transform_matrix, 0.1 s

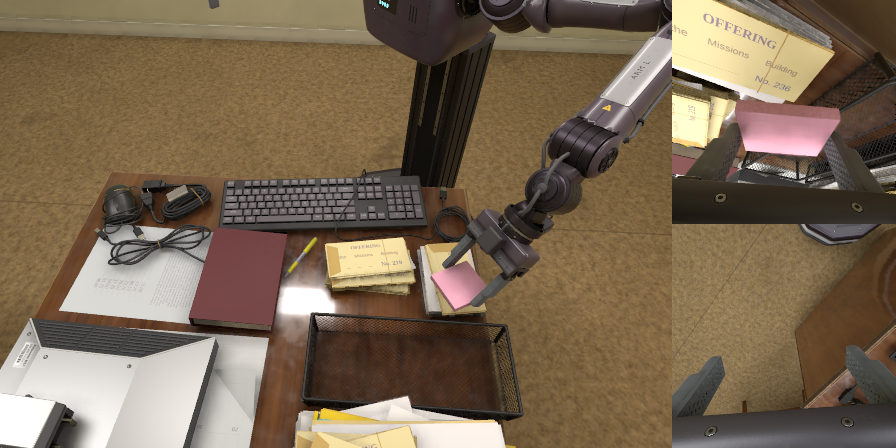R 443 -319 310, 0 0 -100, 0 100 0, 110. L 456 493 94, 56 -17 -81, 28 96 0, 75. Camera 932 691 790, -43 -48 -76, -75 66 1
right matrix: -1.000 0.000 -0.002 0.443 0.000 1.000 -0.001 -0.319 0.002 -0.001 -1.000 0.310; gripper: 0.110
left matrix: -0.775 0.284 0.564 0.456 0.230 0.959 -0.168 0.493 -0.588 -0.001 -0.809 0.094; gripper: 0.075

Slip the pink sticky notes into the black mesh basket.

right matrix: -1.000 0.000 -0.001 0.442 0.000 1.000 0.000 -0.319 0.001 0.000 -1.000 0.310
left matrix: -0.802 0.131 0.582 0.470 0.105 0.991 -0.078 0.505 -0.588 -0.002 -0.809 0.093; gripper: 0.071
